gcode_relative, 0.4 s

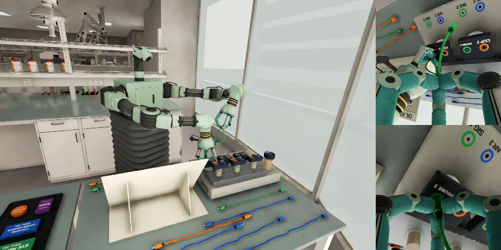R 565 73 130, 3 11 -99, 33 94 11, 9, tips 0 -13 131, 11 6 131, -11 5 131. L 564 197 290, -11 -40 -91, 22 88 -42, 0, tips 0 7 133, 5 -4 133, -7 -3 133. Base. Camera 1111 -677 658, -64 69 -33, 72 69 4

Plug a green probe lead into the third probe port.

T1 G91 G1 X-0.5 Y-1.7 Z11.4 A0.0 B0.0 C0.0 S21.3
T1 M100 (thumb) 0.0 -4.6 0.6
T1 M100 (index) 6.1 3.1 0.8
T1 M100 (middle) -6.2 3.6 0.6
T2 G91 G1 X0.0 Y0.0 Z0.0 A0.0 B0.0 C0.0 S14.4
